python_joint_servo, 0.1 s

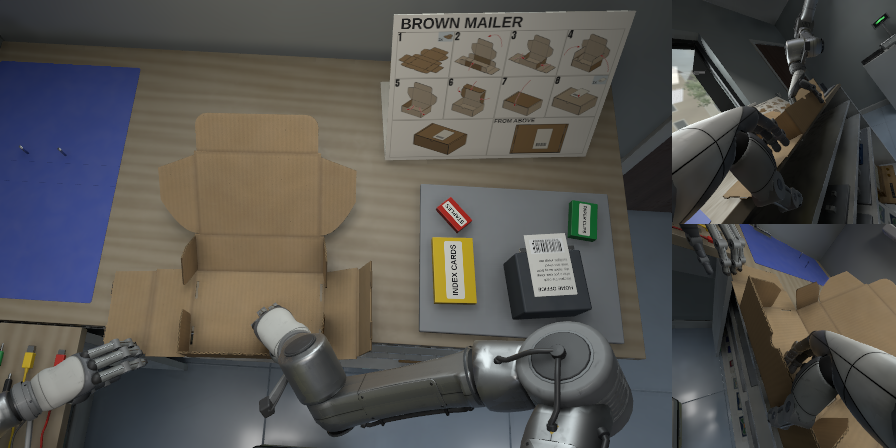R joints 67 38 -110 114 19 -48 82, 484 -14 884, -10 -9 -99, 73 67 -14, 62, tips 12 12 134, 25 91 135, 6 89 135, -11 86 131. L joints -16 36 -3 110 105 -48 -78, 429 264 870, 34 -52 -78, -44 65 -62, 65, tips 11 -4 134, 25 -86 136, 6 -85 135, -11 -86 131. Torso joints 872. Base. Camera 378 -117 1882, 33 2 -94, 6 -100 0
right.servo_j([1.178, 0.659, -1.926, 1.993, 0.337, -0.842, 1.431])
right.gripper.move(0.062)
right.move_thumb(0.012, 0.012, 0.134)
right.move_index(0.025, 0.091, 0.135)
right.move_middle(0.006, 0.089, 0.135)
right.move_ring(-0.011, 0.086, 0.131)
left.servo_j([-0.281, 0.636, -0.055, 1.920, 1.841, -0.842, -1.357])
left.gripper.move(0.065)
left.move_thumb(0.011, -0.004, 0.134)
left.move_index(0.025, -0.086, 0.136)
left.move_middle(0.006, -0.085, 0.135)
left.move_ring(-0.011, -0.086, 0.131)
torso.move(0.872)
base.move(0.000, 0.000, 0.000)

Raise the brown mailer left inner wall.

right.servo_j([1.186, 0.643, -1.944, 1.974, 0.379, -0.839, 1.417])
right.gripper.move(0.060)
right.move_thumb(0.012, 0.014, 0.134)
right.move_index(0.025, 0.089, 0.135)
left.servo_j([-0.247, 0.625, -0.071, 1.893, 1.811, -0.822, -1.339])
left.gripper.move(0.053)
left.move_thumb(0.013, -0.015, 0.134)
left.move_index(0.025, -0.084, 0.136)
left.move_middle(0.006, -0.083, 0.135)
left.move_ring(-0.011, -0.085, 0.131)
